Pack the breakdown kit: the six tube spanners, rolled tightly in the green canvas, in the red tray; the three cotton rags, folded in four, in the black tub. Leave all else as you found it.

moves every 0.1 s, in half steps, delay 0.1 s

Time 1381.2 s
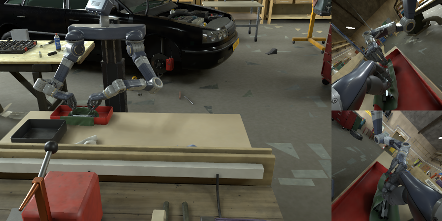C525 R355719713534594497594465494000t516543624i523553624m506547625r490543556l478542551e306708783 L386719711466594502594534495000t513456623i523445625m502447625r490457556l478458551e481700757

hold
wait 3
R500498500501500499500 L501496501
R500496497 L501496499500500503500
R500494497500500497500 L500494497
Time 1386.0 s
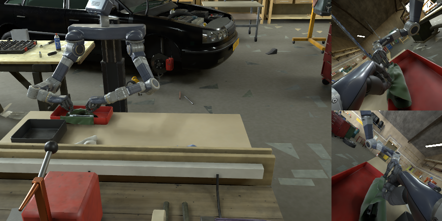C525 R354717700550586497586450495000t516543624i523553624m506547625r490543556l478542551e306703773 L385717697450587503587550495000t513456623i523445625m502447625r490457556l478458551e475700754

hold
hold
hold
hold
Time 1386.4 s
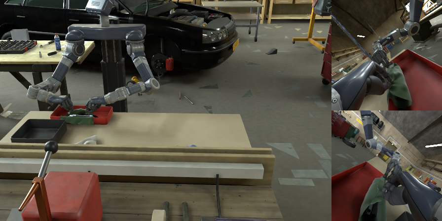C525 R354717700550587497586450495000t516543624i523553624m506547625r490543556l478542551e306703773 L385717697450587503587550495000t513456623i523445625m502447625r490457556l478458551e475700754

hold
hold
hold
R500500500
R500500497 L500498500499502501500
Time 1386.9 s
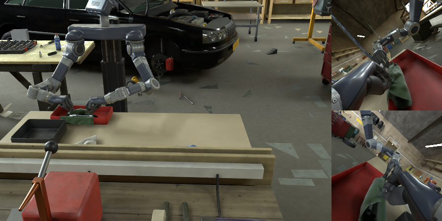C525 R354717700550587497586450495000t516543624i523553624m506547625r490543556l478542551e306703773 L385717697450587503587550495000t513456623i523445625m502447625r490457556l478458551e475700754

R500498497 L500500497
R500498497 L501500496500500503500
R501498496501500499500 L501498496
R501500496 L500498497
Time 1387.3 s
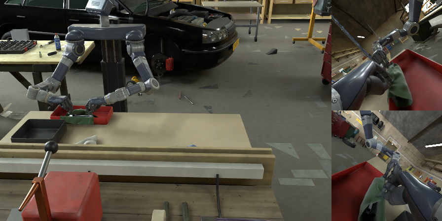C525 R353717699550586497586450494000t516543624i523553624m506547625r490543556l478542551e306702772 L385718696449586503586551495000t513456623i523445625m502447625r490457556l478458551e475700753

R500500497 L500498497
R498498496499500499500 L501500496
R498498496 L501500496499500501500
R500500497
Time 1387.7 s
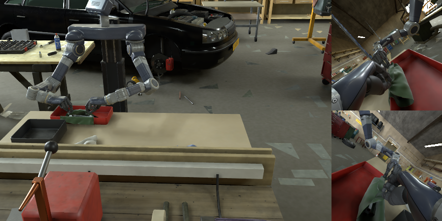C525 R353717697551586497586449494000t516543624i523553624m506547625r490543556l478542551e306701771 L385718695449586503586551495000t513456623i523445625m502447625r490457556l478458551e474699753

R501498499 L501498499
R501498499
hold
L501500501501502501500
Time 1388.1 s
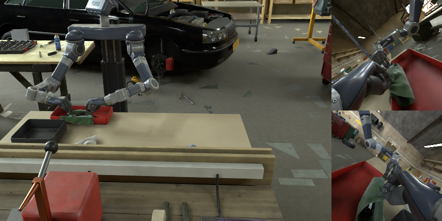C525 R353717697551586497586449494000t517543624i523553624m506547625r490543556l478542551e306701771 L385718695449586503586552495000t513456623i523445625m502447625r490457556l478458551e474699752

hold
hold
hold
hold
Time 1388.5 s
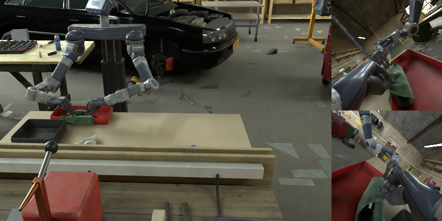C525 R353717697551586497586449494000t517543624i523553624m506547625r490543556l478542551e306701771 L385718695448585504585552494000t513456623i523445625m502447625r490457556l478458551e474699752

hold
R502496507 L500496506
R502494510 L500494508
R502492513 L501492514499498499500e510500504
R502492515499498499500 L501492517e513500507
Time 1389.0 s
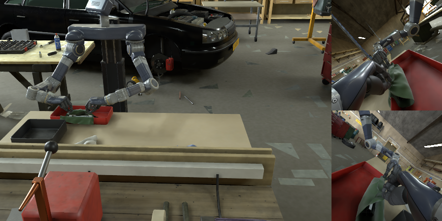C525 R353717698551586497586449494000t516543624i523553624m506547625r490543556l478542551e306702772 L385717696448586503585552495000t513456623i523445625m502447625r490457556l478458551e475699753

R502492518 L504492517
R502492518 L502492518
R502492518 L502494518
R502494518 L501494517
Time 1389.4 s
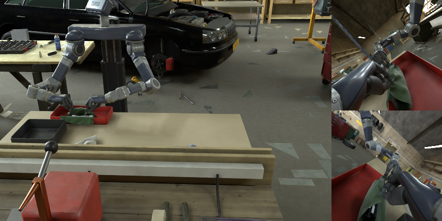C525 R354715702552586497585448495000t516543624i523553624m506547625r490543556l478542551e306703774 L385716699449586503586551495000t513456623i523445625m502447625r490457556l478458551e477700755

R502496518 L501494517
R502496518 L502494518
R502496518 L502496518
R502496518 L501498520
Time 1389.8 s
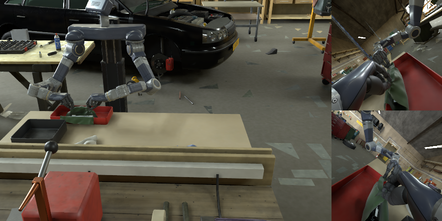C525 R354714705552586497585448495000t516543624i523553624m506547625r490543556l478542551e306705777 L385715703449586503586551495000t513456623i523445625m502447625r490457556l478458551e478702757

R501498520 L501498520
R501500520 L502500518
R502500518 L502502518
R502502518 L502502518
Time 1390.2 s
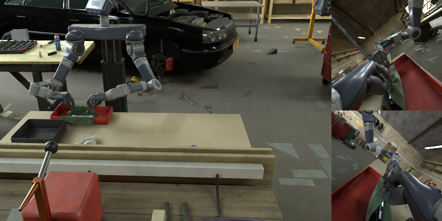C525 R354714709552586497585448495000t516543624i523553624m506547625r490543556l478542551e307707780 L386715707449586503586551495000t513456623i523445625m502447625r490457556l478458551e478704760

R502502518 L502502518
R502502518 L501502520
R502504518 L501504520
R502506518e498504514 L504504517
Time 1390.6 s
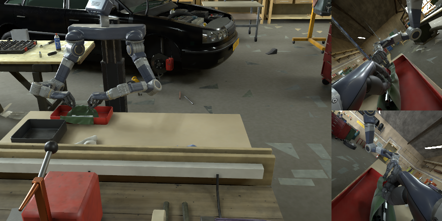C525 R354715713552586497585448495000t516543624i523553624m506547625r490543556l478542551e308709783 L386716710449586503586551495000t513456623i523445625m502447625r490457556l478458551e479706763

R501504517 L502504515e506504511
R501504514 L501506514e506504508
R503504511 L500504511e503504508
R500502508 L502502510e500502506
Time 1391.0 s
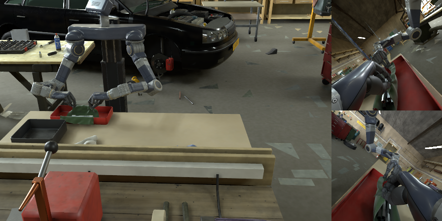C525 R355716715552586497585448495000t516543624i523553624m506547625r490543556l478542551e308711786 L386717713449586503586552495000t513456623i523445625m502447625r490457556l478458551e479707766

hold
R500500503
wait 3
R502502507501500501500 L500502506499500499500
R503504511502500504500 L500506511498500496500
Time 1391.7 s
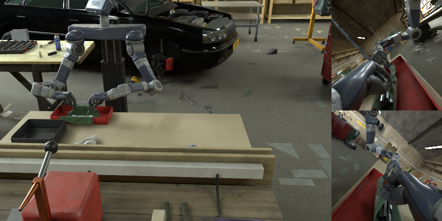C525 R355717716552586497585448495000t516543624i523553624m506547625r490543556l478542551e309711787 L386717713449586503586551495000t513456623i523445625m502447625r490457556l478458551e480707766

R503508514500500506500 L501508514500500494500
R504510517499500507500 L501508517500500494500
R504510520500500508500 L501510520500500492500
R502510518500502508500 L501510520500500492500
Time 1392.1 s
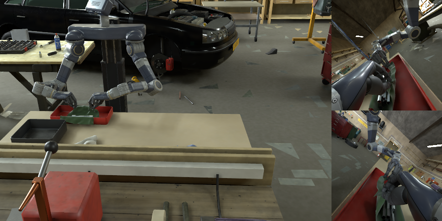C525 R355719719548588497588452495000t516543624i523553624m506547625r490543556l478542551e310712789 L386719716453588502588547495000t513456623i523445625m502447625r490457556l478458551e480708768

R504512517500500508500 L501512517500500492500
R504512517500500508500 L502512515500500492500
R502512515502500510500 L501514514500500492500
R503514514502500510500 L499514516500500492500
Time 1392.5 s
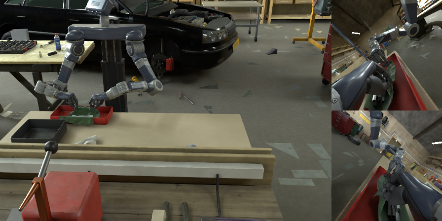C525 R355722722542591498591458494000t516543624i523553624m506547625r490543556l478542551e311714792 L387722720459591502591541495000t513456623i523445625m502447625r490457556l478458551e481708769

R503514514500500508500 L499514516500500492500
R503514514500500508500 L501514514498500490500
R502516513500500511500 L500516511500500489500
R502518510501500514500 L499516510498500487500e507490487
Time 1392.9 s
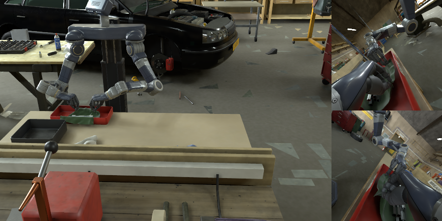C525 R356726725535594498593465494000t516543624i523553624m506547625r490543556l478542551e313715794 L387726722465594501594535495000t513456623i523445625m502447625r490457556l478458551e481708769

R502516507501500514500 L499514510498500487500
R500514506500500511500 L500512506500500489500
R500510506500500508500 L502510504500500492500
R502508504500500506500 L500508503500500494500
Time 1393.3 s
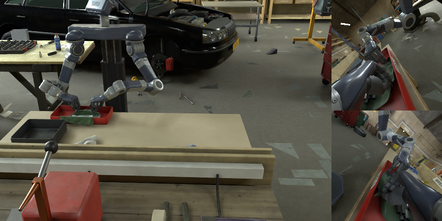C525 R355729726526597499596474494000t517543624i523553624m506547625r490543556l478542551e313715795 L387729724474596501596526495000t513456623i523445625m502447625r490457556l478458551e482706767

L500502503500500497500
L501500501
hold
hold
Rt502523489i498492497m499490494l500500501 Lt504479490i498508496m503511494r499500501
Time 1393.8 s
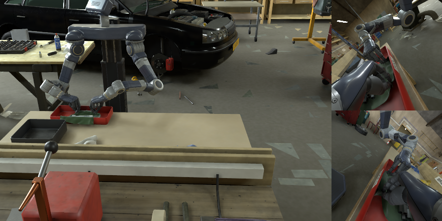C525 R355730726525597499597475494000t517543624i523553624m506547625r490543556l478542551e313715795 L387730724476597501597524495000t513456623i523445625m502447625r490457556l478458551e482706766

Rt500507496i499501499m500502498r500500503 Lt503494497i500499499m504502498r500502504l501502502
Rt498488500i500512501m501515501r500496506l501498505 Lt502513501i500489501m504489500r500502507l500501505
Rt498482500i500515501m500519500r500496507l501497508 Lt501520501i500487501m502485500r500502508l500502505
Rt497479501i500514501m499521501r500498506 Lt499522502i500488501m502485501
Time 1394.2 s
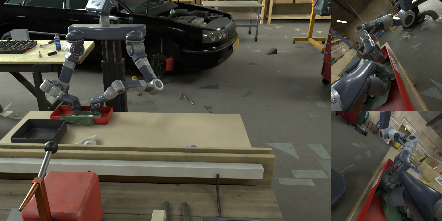C525 R355730726525597499597475494012t516534624i523563625m507560625r490540562l479539556e313715795 L387730724476597501597524495013t516465624i523436625m505438625r490459563l478460555e482706766

Rt499489501i500506500m499510500 Lt499511501i500495500m501492501r500501503l500500502
Rt500497500m499503500 Lt500503500m501498500r500500502l501500502
Rm500499500r500500501
Rt500501500 Ll500500502
Ll500500502
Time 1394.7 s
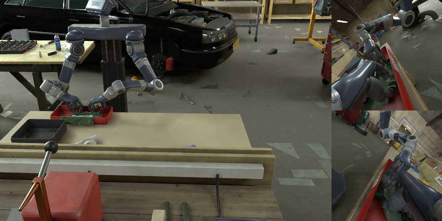C525 R355730726525597499597475494030t515524624i523570625m506570625r490540565l479539559e313715795 L387730724476597501597524495030t515476624i523431625m507431625r490460566l478461560e482706766

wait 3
L500498503
R500496503 L500496503
R499494501 L501494501
R497490500 L503490500
R497484500 L504484498
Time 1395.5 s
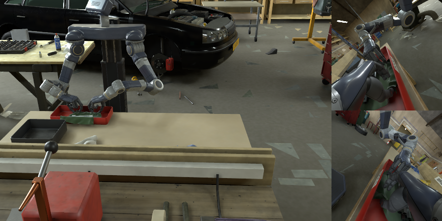C525 R355729726525597499597475494030t515524624i523570625m506569625r490540565l479539559e313715794 L387729724476597501597524495030t515476624i523431625m507431625r490460566l479461560e482706766

R496478496 L507478495
R491472492 L510472493
R487466488 L512468487
R484464479 L515464478
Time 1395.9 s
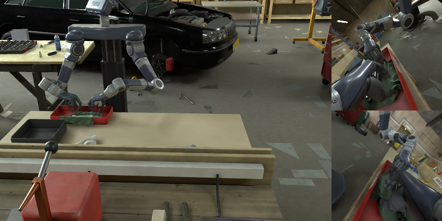C525 R353723724524597499597475494030t515524624i523570625m506569625r490540565l479539559e309713791 L389723721476597501597524495030t515476624i523431625m507431625r490460566l479461560e483703763

R481464474 L514464473
R479466470 L517466467
R485474475 L513474474
L505486488
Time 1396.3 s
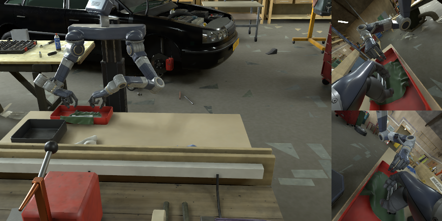C525 R349717718524597499597476494030t515524624i523570625m506569625r490540565l479539559e305707784 L392717715476597501597524495030t515476624i523431625m507431625r490460566l479461560e483699758

R500496500 L503496500
hold
hold
hold
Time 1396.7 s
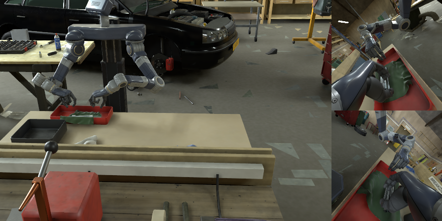C525 R349716718525597499597475494030t515524624i523570625m506569625r490540565l479539559e304707784 L392716714476597501597524495030t515476624i523431625m507431625r490460566l479461560e484699758

hold
R501500501 L501502501
hold
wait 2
R491496492497502497500 L502496491497498503500
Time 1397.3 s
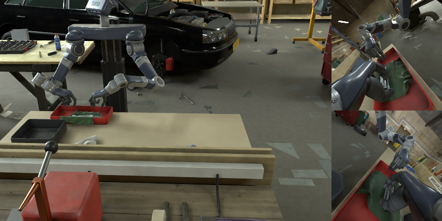C525 R349716718525597499597475494030t515524624i523570625m506569625r490540565l479539559e304707784 L392716714476597501597524495030t515476624i523431625m507431625r490460566l479461560e483699758

R482492481495504493500 L506494479497496506500
R475490471495506490500e488488492 L510492468496494510500
R472490466494508489500e487486491 L511490461495492514500
R469488463492510488500 L511490459495490514500
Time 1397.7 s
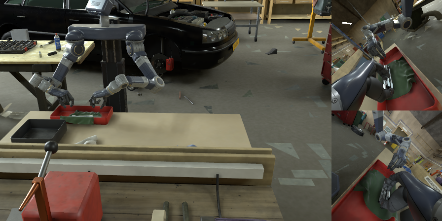C525 R344714711531595494595469491030t515524624i523570625m506569625r490540565l479539559e303705782 L394715707469595497595531498030t515476624i523431625m507431625r490460566l479461560e483700759

R469486463492510488500 L511492459495490514500e500500500
R469490463492508488500 L511494459493492513500
R469494463490508488500 L512496457492492512500
R470498462488510489500 L511500456492490512500
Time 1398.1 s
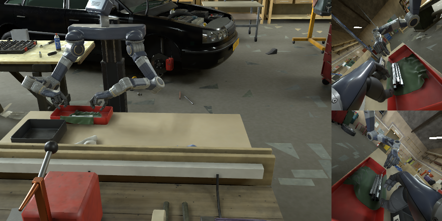C525 R338712703539591488591460487030t515524624i523570625m506569625r490540565l479539559e301703780 L396713699461592492592539502030t515476624i523431625m507431625r490460566l479461560e483700759

R470500462488510492500 L511502456491490510500
R472502466490510493500 L511504459491490510500
R476504470490510493500 L510506463491490510500
R482502475491508495500 L506504473493494507500
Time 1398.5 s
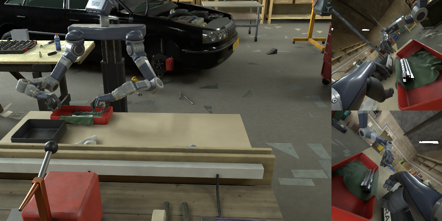C525 R332713695543587477587453484030t515524624i523570625m506569625r490540565l479539559e301702778 L398714688454587483588547506030t515476624i523431625m507431625r490460566l479461560e481702760

R489500485496504496500 L505500483494496503500
R494498495 L504500493
hold
hold
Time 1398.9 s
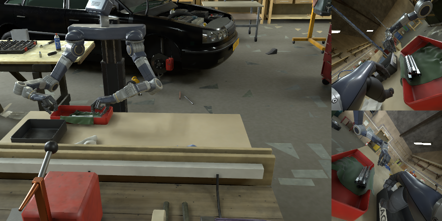C525 R329713691545585474585450483030t515524624i523570625m506569625r490540565l479539559e301701777 L398715685453586479587549507030t515476624i523431625m507431625r490460566l479461560e480702760

L500498503
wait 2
L500498503
L500496503
hold
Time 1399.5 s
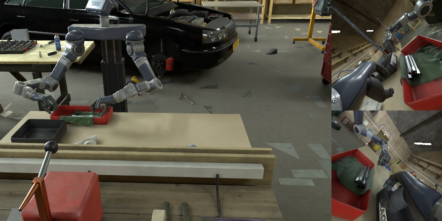C525 R329713691545585474585450483030t515524624i523570625m506569625r490540565l479539559e301701777 L398715685453586479587549507030t515476624i523431625m507431625r490460566l479461560e480702760

hold
hold
R501496501501496501500 L501498501501504501500
R501492499504490501500 L501494501504510501500
R500486497507484501500 L501492499507514501500
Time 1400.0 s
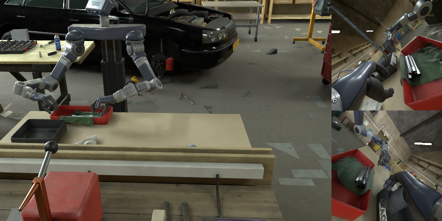C525 R329713691545586476586451484030t515524624i523570625m506569625r490540565l479539559e301699775 L398714685452586481587549505030t515476624i523431625m507431625r490460566l479461560e480701758

R498484496510482501500 L501492499508516500500
R500484497510480501500 L501492499508518500500
R500482497510480501500 L501490499507518501500
R500482497510482501500 L503490500507516501500
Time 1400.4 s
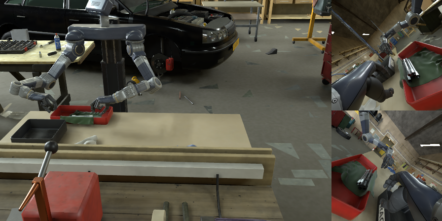C525 R329710691547587488587452493030t515524624i523570625m506569625r490540565l479539559e299691766 L398713684450586492587550497030t515476624i523431625m507431625r490460566l479461560e478696751

R500484500509484502500 L503492500507516501500
R500488500507488501500 L500494500506512500500
R500492500504492501500 L500494503503508500500
hold
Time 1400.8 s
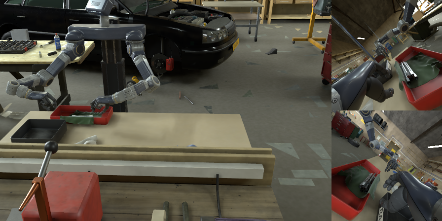C525 R329707690547588499588453500030t515524624i523570625m506569625r490540565l479539559e300684759 L398711684450586501586550491030t515476624i523431625m507431625r490460566l479461560e476692747

R502496504500498500500 L501498501
Le503492494
hold
hold
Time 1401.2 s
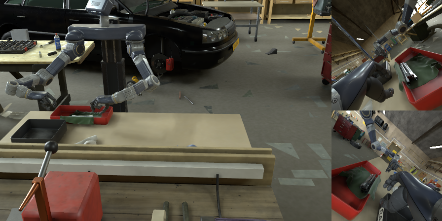C525 R328707690547588500588453501030t515524624i523570625m506569625r490540565l479539559e300684759 L398711684450586502586550490030t515476624i523431625m507431625r490460566l479461560e476691747

hold
hold
L502500504
hold
hold
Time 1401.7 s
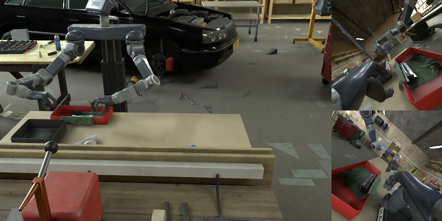C525 R328707690547588500588453501030t515524624i523570625m506569625r490540565l479539559e300684759 L398711684450586502586550490030t515476624i523431625m507431625r490460566l479461560e476692747

hold
B504500500
B513500501
B525500502
R503504494 B532501502
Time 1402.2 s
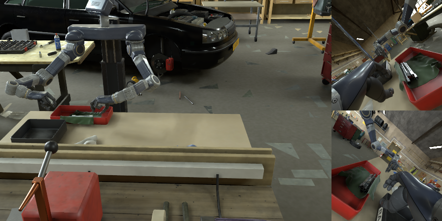C525 R329706688547588499588453501030t515524624i523570625m506569625r490540565l479539559e300684753 L398711682450586501586550490030t515476624i523431625m507431625r490460566l479461560e476692741

B531501501
B523500501
hold
hold
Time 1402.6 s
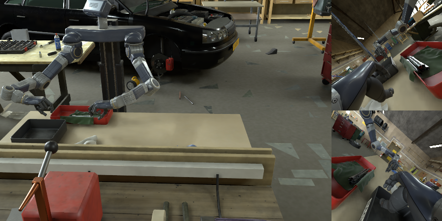C525 R329708673547588501588453501030t515524624i523570625m506569625r490540565l479539559e299684743 L398712668450586502586550491030t515476624i523431625m507431625r490460566l479461560e476692732

hold
hold
hold
hold
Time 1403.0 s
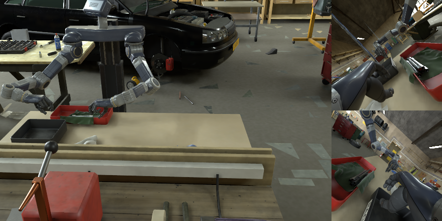C525 R329706676547588500588453502030t515524624i523570625m506569625r490540565l479539559e300684743 L398711670450586501586550490030t515476624i523431625m507431625r490460566l479461560e476692732

hold
L503496506500500500500
hold
hold
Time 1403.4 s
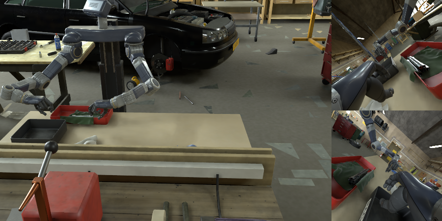C525 R329707675547588500588453501030t515524624i523570625m506569625r490540565l479539559e300684743 L399711670450586502586550491030t515476624i523431625m507431625r490460566l479461560e476692732

R505504507501500499500 L497504506503500500500
R509508514504502498500 L495508512506498500500
R512512522504502498500 L491510519507498501500
R514514529504502498500 L490510523509498502500
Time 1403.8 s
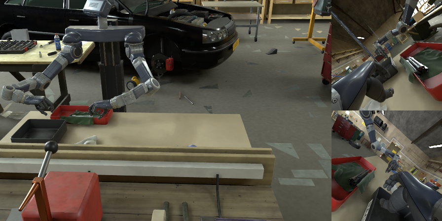C525 R330708677548588501588452500030t515524624i523570625m506569625r490540565l479539559e300687746 L398713671450586504586550493030t515476624i523431625m507431625r490460566l479461560e476693733

R514516529507502498500 L490514523511496502500
R515516528508502497500 L491514522511496502500
R515516528507502495500 L491514522511498502500
R515516528506502497500 L491514522510498501500
